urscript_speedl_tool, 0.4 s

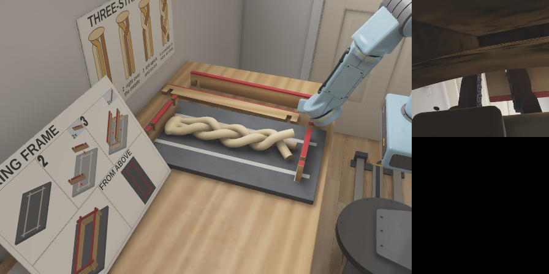R 382 671 991, 33 57 75, -92 1 40, 23. Base. Camera 687, 0 62 79, 100 0 0

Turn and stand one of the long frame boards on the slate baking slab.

speedl(in_tool([-0.023, 0.004, -0.098, -0.01, 0.00, 0.01]), a=5)
rq_move(173)
set_base([0.000, 0.000, 0.000])
